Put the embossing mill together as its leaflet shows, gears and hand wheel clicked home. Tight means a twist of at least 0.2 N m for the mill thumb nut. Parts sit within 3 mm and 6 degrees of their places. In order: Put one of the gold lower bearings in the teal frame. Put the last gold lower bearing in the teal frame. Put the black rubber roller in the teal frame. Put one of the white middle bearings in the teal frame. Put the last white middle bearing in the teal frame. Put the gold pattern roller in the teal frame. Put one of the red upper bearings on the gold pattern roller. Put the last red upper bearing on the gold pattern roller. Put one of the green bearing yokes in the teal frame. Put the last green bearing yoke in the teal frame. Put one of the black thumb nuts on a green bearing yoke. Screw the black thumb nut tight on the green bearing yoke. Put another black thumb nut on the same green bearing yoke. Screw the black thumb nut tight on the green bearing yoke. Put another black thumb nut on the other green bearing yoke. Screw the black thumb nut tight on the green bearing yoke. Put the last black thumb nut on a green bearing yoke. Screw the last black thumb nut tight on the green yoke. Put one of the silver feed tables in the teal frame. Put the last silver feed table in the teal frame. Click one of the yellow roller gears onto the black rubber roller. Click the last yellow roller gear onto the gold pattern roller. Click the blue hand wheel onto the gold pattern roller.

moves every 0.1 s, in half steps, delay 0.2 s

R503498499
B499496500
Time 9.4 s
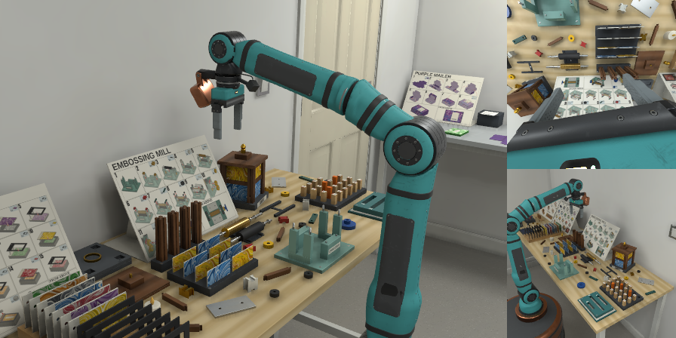C518 R486594633500600500457500410110

B495487500
B490474500
B485462501
B482453501
B480447501
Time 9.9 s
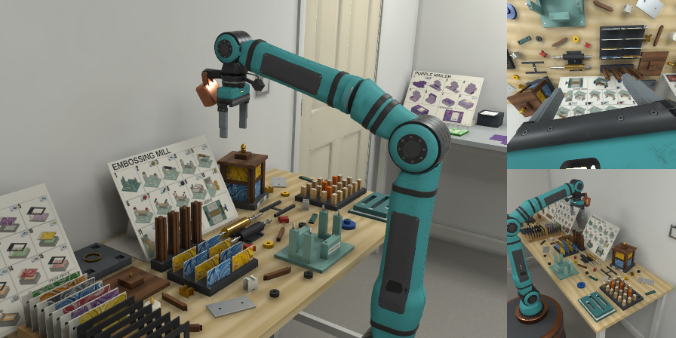C518 R494594640500600500457500410110

B478443501
B478442501
B479445501
B481451501
B485459501
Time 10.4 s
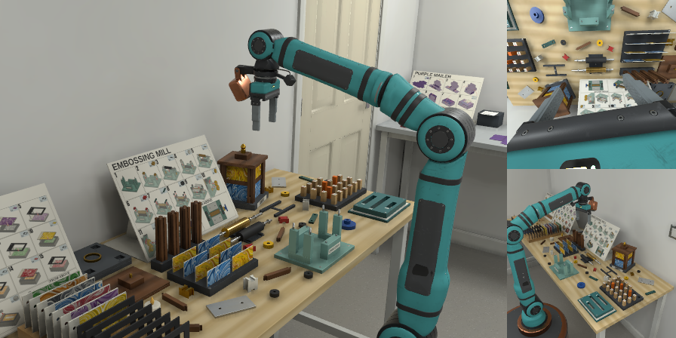C518 R517594662500600500458500409110

B489470500
B494483500
hold
hold
hold
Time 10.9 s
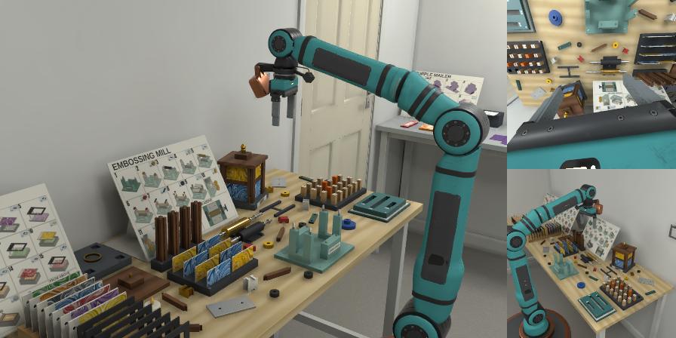C518 R527594672500600500458500409110

hold
R501510534499526504500
R496524571495554507500
R496546602493576508500
R496560613493584508500
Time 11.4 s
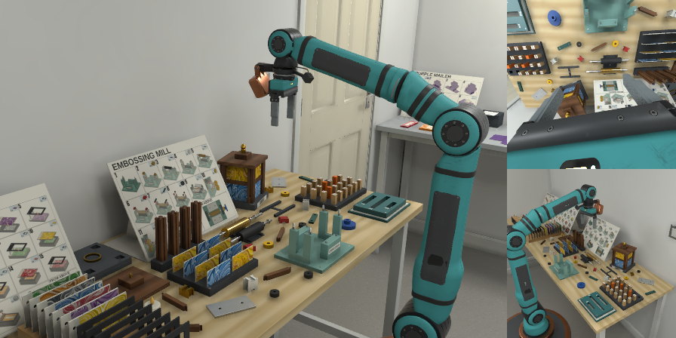C518 R526597679498600498443497418110

R496568613491586507500
R496572615491586507500
R496572615489586507500
R496574615487586506500
R496572615487586506500
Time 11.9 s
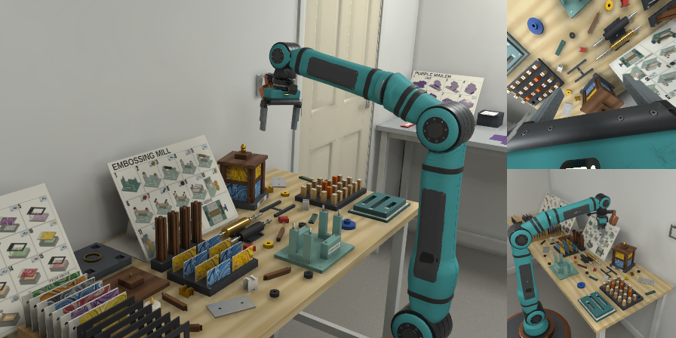C518 R524611703490599494406489467110

R496574615485586505500
R496574613483586505500
R494574612482586504500
R494574612482586502500
R494572614480584502500
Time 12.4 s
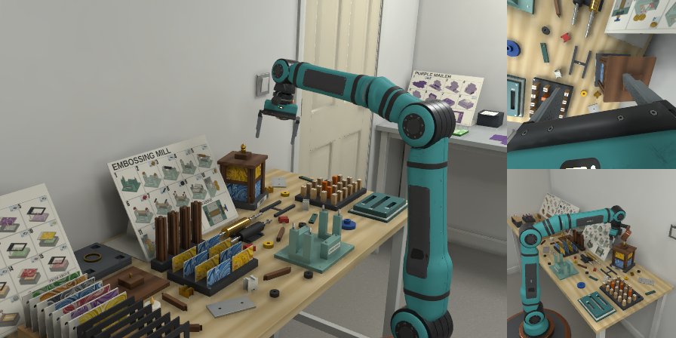C518 R523625724483598491404485523110

R496572615478584501500
R494576612476582502500
R496590602478576501500
R496606590481566500500
R498624567485550499500
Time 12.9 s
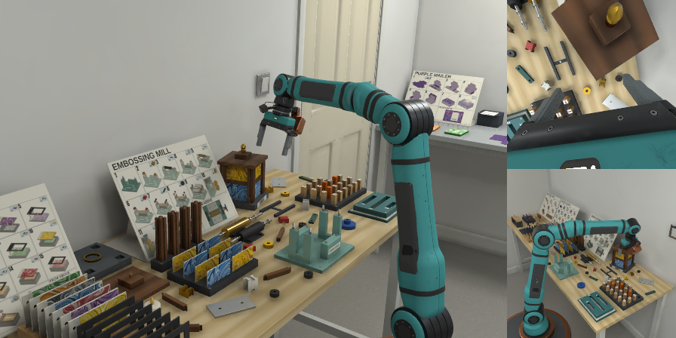C518 R522644750475596487438494578110

R499632546489536500500
R500620525494520500500
R500598511497510501460
R501568503500504500460
R503540499500502500460
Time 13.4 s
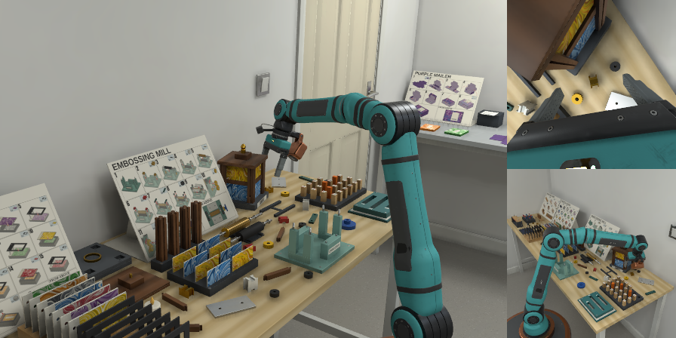C518 R521667758472595486455500589104

R501520496500500500460
R501508498500500500465
R501502498
hold
hold
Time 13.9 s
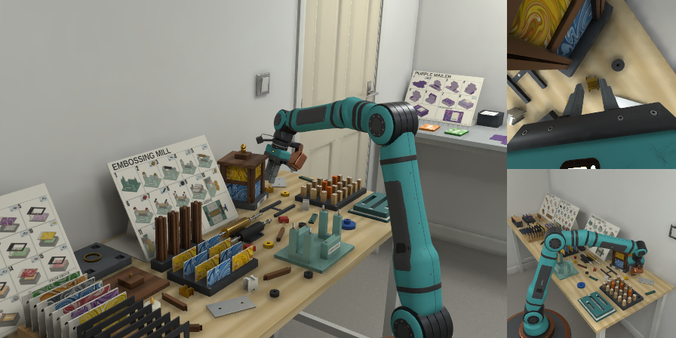C518 R521673758472595486456500590030

hold
hold
R501494496
R502494494
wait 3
R501518496503498499500
R501538496503496499500
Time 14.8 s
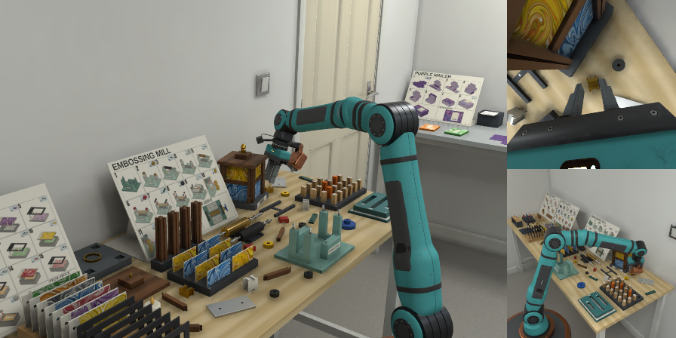C518 R521673758472595486456500590030

R501544496
R501534498500498500500
R501520498
R501510498
hold
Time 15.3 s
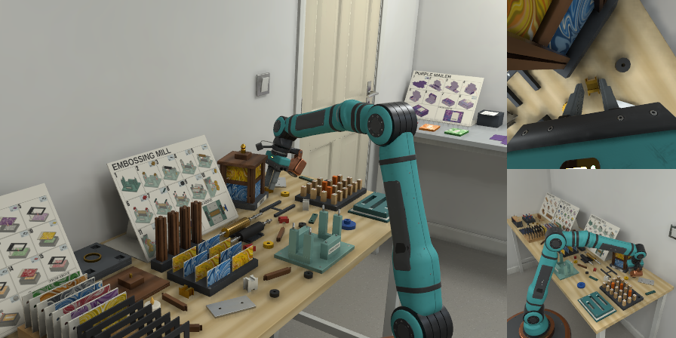C518 R521680758473595486454500589030

hold
R501498498500500500470
hold
hold
hold
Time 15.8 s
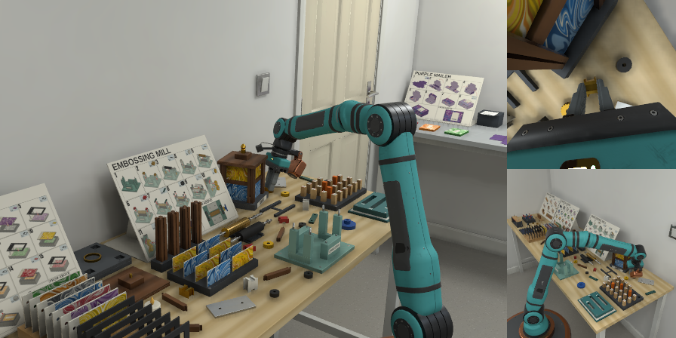C518 R521681758473595486454500589021

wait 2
R501446498
R501394496
R501350496
R502338494
R503338492500496500500
R507342481503492499500
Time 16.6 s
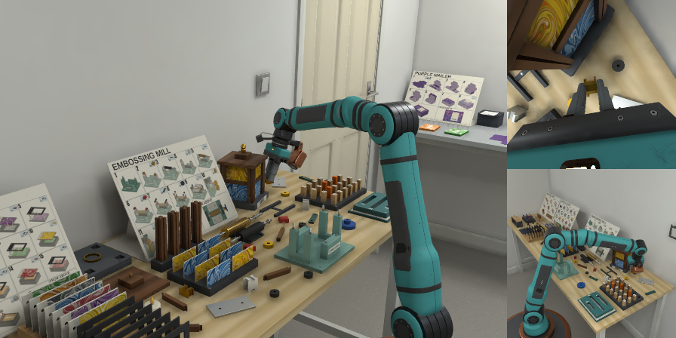C518 R521665758473595486454500589020

R516356455505478498500
R529378423508462496500
R541420389510444495500
R552462365511432493500
R556492352512424491500
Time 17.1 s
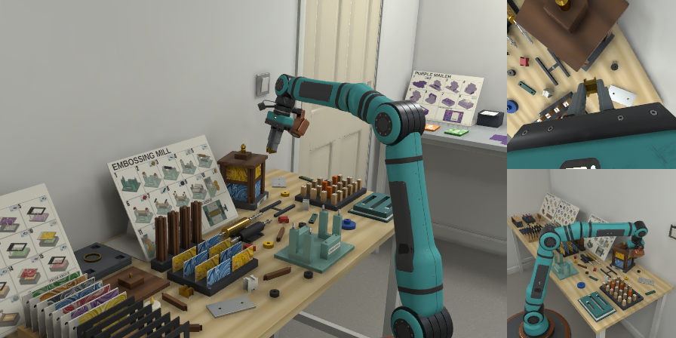C518 R524636750476596486442498582020

R559506349510422491500
R560510347510420491500
R559512349505420491500
R560512347503420492500
R560512347501420492500
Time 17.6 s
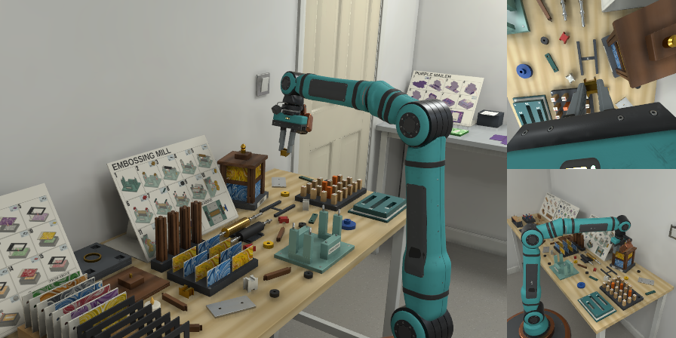C518 R536635720490598484408497540020

R560512347498420493500
R560512347496420492500
R559512349494422494500
R559512349492422493500
R559510349487422493500
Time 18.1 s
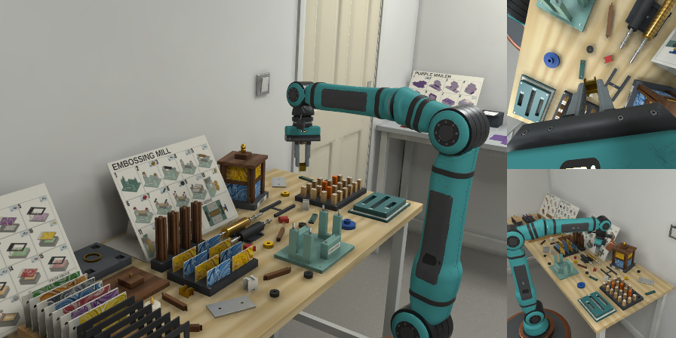C518 R548638689505598483401502483020

R559514349486422493500
R557530355483424494500
R553548366485432495500
R539562401487450495500
R526566437491468497500
